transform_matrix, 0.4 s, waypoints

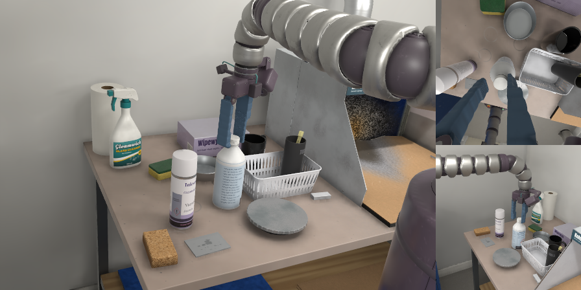R 717 58 210, 1 1 -100, 45 -89 0, 54. Camera -292 635 710, 81 -42 -41, -42 -90 9
matrix: 0.891 0.454 0.015 0.717 0.454 -0.891 0.006 0.058 0.016 0.001 -1.000 0.210; gripper: 0.054

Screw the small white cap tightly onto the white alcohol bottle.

matrix: 0.891 0.453 0.015 0.715 0.453 -0.891 0.006 0.054 0.016 0.001 -1.000 0.235; gripper: 0.058
